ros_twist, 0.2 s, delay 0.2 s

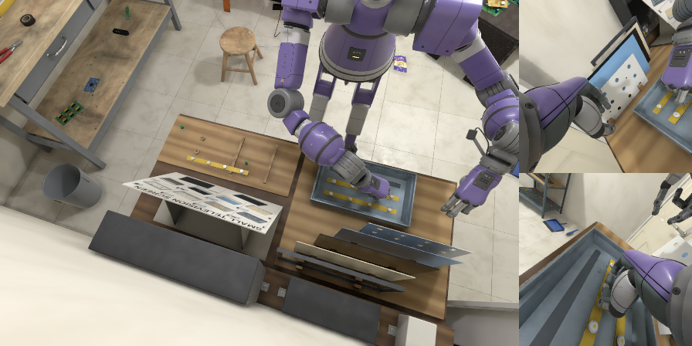R 428 176 860, 0 5 -100, -1 100 5, 2, tips 18 35 104, 18 60 106, 6 45 63, -10 43 56. L 461 359 1015, 20 0 -98, -92 34 -19, 30, tips 15 -25 124, 23 -70 126, 7 -70 125, -10 -40 67. Camera 836 -28 1853, -34 -18 -92, -31 95 -7

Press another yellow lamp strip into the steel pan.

right_twist: {linear: {x: 0.000, y: 0.000, z: 0.000}, angular: {x: 0.00, y: 0.00, z: 0.00}}
right_gripper: {position: 0.000}
right_thumb: {thumb_x: 0.005, thumb_y: -0.001, thumb_z: 0.000}
right_index: {index_x: 0.000, index_y: 0.000, index_z: 0.000}
right_middle: {middle_x: 0.000, middle_y: 0.000, middle_z: 0.000}
right_ring: {ring_x: 0.000, ring_y: 0.000, ring_z: 0.000}
left_twist: {linear: {x: 0.000, y: 0.000, z: 0.000}, angular: {x: 0.00, y: 0.00, z: 0.00}}
left_gripper: {position: 0.030}
left_thumb: {thumb_x: 0.000, thumb_y: 0.000, thumb_z: 0.000}
left_index: {index_x: 0.000, index_y: 0.000, index_z: 0.000}
left_middle: {middle_x: 0.000, middle_y: 0.000, middle_z: 0.000}
left_ring: {ring_x: 0.000, ring_y: 0.000, ring_z: 0.000}
